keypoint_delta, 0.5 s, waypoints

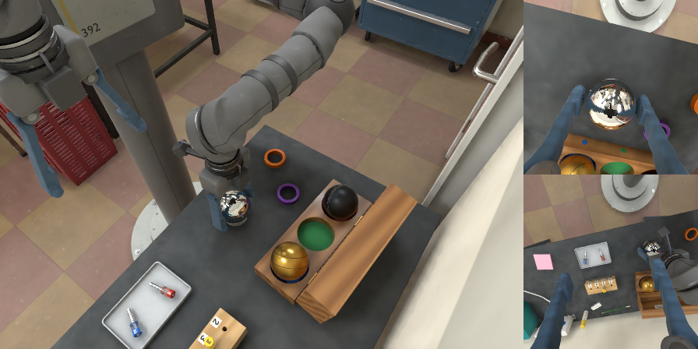R -242 382 312, 0 100 0, 63 0 78, 124. L -89 683 397, 0 100 0, 56 0 83, 82. Camera 724, -3 82 57, 100 4 0

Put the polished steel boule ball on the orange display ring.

R500500500 L502474504487501481511501517
